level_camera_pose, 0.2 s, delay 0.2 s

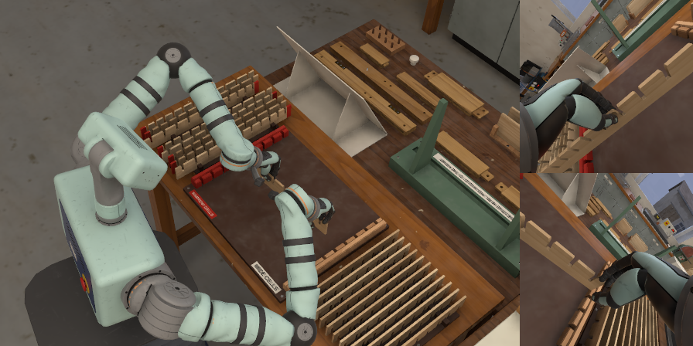R 144 1435 975, 0 100 1, 80 0 60, 20, tips 13 23 105, 18 55 105, 4 56 105. L 25 1457 1141, 6 100 1, -71 5 -71, 2, tips 12 -32 104, 17 -45 106, 3 -46 105. Base. Camera 1585, 0 78 62, 100 0 0
R536859494500600501580500560020t500500500i500500500m500500500 L506864535506600501429505429002t500500500i500500500m500500500 B500500500

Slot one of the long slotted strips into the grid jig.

R536866494500600501580500560020 L510872527507600500422505437000t502489496i500508497m500503499
